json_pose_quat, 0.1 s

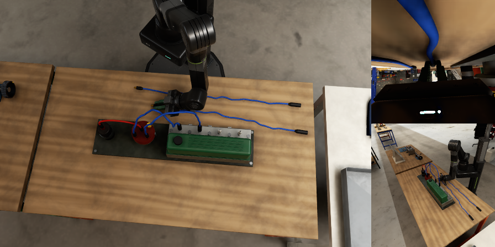R 409 175 16, 39 -73 -56, 88 47 0, 14. Base. Camera 759 653 1434, -24 -21 -95, -59 81 -4
{"arm": {"position": [0.409, 0.175, 0.016], "rotation": [0.400, 0.453, 0.759, -0.241], "gripper": 0.014}, "base": [0.000, 0.000, 0.000]}

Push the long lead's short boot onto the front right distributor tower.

{"arm": {"position": [0.409, 0.174, 0.033], "rotation": [0.387, 0.456, 0.766, -0.234], "gripper": 0.000}}
